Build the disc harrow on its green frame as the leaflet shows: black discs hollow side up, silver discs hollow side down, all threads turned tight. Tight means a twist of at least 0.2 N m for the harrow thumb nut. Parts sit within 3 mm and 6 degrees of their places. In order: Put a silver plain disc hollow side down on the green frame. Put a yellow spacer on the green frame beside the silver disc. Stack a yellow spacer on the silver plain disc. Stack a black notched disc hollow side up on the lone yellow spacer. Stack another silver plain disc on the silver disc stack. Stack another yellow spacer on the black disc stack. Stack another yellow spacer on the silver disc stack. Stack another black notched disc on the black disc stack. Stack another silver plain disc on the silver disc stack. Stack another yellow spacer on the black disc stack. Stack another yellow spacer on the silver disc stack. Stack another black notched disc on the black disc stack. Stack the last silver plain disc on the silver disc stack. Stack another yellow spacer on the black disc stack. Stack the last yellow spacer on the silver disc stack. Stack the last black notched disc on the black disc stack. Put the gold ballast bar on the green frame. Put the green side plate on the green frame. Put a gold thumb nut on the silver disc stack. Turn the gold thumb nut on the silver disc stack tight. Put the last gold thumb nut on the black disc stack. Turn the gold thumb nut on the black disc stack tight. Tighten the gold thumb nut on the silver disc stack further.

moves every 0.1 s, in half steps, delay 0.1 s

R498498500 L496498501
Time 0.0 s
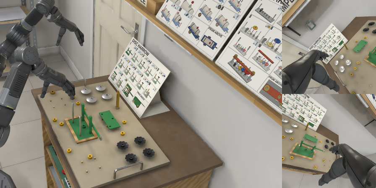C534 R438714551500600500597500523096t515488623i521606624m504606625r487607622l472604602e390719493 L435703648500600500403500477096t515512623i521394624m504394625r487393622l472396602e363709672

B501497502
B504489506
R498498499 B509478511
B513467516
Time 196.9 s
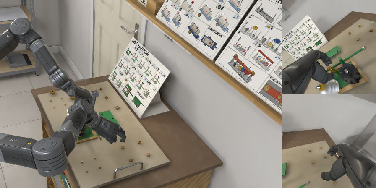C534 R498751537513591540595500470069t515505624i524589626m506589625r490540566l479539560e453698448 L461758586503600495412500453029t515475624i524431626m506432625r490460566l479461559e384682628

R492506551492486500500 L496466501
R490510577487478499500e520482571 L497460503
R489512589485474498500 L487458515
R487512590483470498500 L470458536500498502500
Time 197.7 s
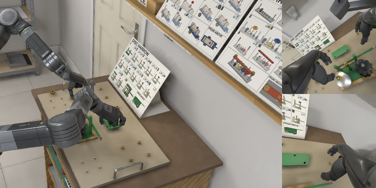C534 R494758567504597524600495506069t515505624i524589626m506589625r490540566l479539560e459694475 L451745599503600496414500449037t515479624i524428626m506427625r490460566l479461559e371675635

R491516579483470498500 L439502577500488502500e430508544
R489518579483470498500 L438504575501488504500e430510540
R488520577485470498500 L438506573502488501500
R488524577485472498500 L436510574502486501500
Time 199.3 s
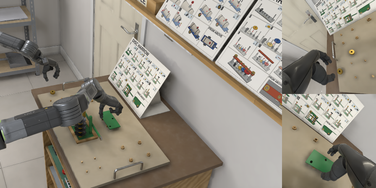C534 R490774602500600500589499546069t515505624i524589626m506589625r490540566l479539560e455706514 L408760654500600500433500426038t515480624i524427626m506427625r490460566l479461559e316705660

L498510499
hold
L500498498
hold
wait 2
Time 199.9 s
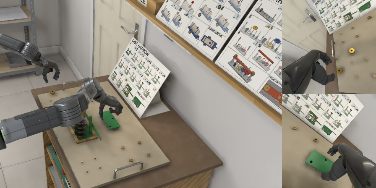C534 R491774602500600500589499546069t515505624i524589626m506589625r490540566l479539560e455705514 L407762654500600500433500426038t515480624i524427626m506427625r490460566l479461559e315706660

hold
R501498496 L501496496
hold
L501496496
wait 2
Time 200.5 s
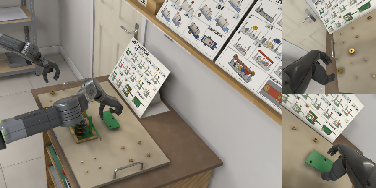C534 R491774601500600500589499546069t515505624i524589626m506589625r490540566l479539560e455705513 L408762654500600500433500426038t515480624i524427626m506427625r490460566l479461559e316706660

Li500499500
Lt500504501i499495501m500504498
Lt500513502i497484502m499517488
Lt500523501i495476500m499529468
Lt500526498i493478498m500523459
Lt500520497i494483496m501511465
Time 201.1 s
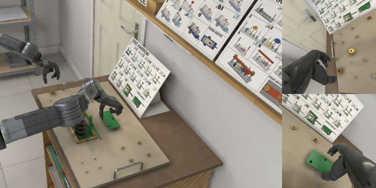C534 R491774601500600500589499546069t515505624i524589626m506589625r490540566l479539560e455705513 L408762654500600500433500426049t515493626i521411627m505446610r490460566l479461559e316706660

Lm501502485
Lm501501494
Li500499500m500500497
Lt500498501i500503501
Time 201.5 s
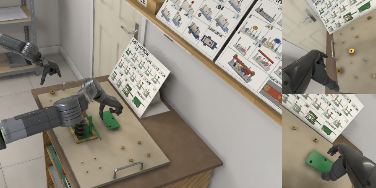C534 R491774601500600500589499546069t515505624i524589626m506589625r490540566l479539560e455705513 L408762654500600500433500426071t515512623i515395624m506457578r490460566l479461559e316706660

R500504498 Lt500492502i500508502
R500512498 Lt500489501i500512501
R497522497 Lt500487501i500514501
R497524497 Li500511500
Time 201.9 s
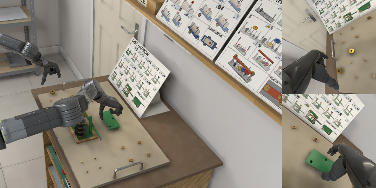C534 R491776602500600500589499546069t515505624i524589626m506589625r490540566l479539560e455706514 L408762654500600500433500426062t514506624i515403626m506457575r490460566l479461559e316706660

R500520498 Li500512500
R500512498 Li500511500
Lt500498498i500511500
Lt500493499i500505500
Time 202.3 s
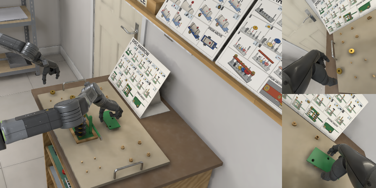C534 R491780602500600500589499546069t515505624i524589626m506589625r490540566l479539560e456709514 L408762654500600500433500426044t515496626i515417626m506457575r490460566l479461559e316706660

Lt500490500i500505500
Rt500505500i500496500m500495500 Lt500489500
Lt500494500i500501500
Rt500505500i500496500m500495500 Lt500497500i500507499m500500499
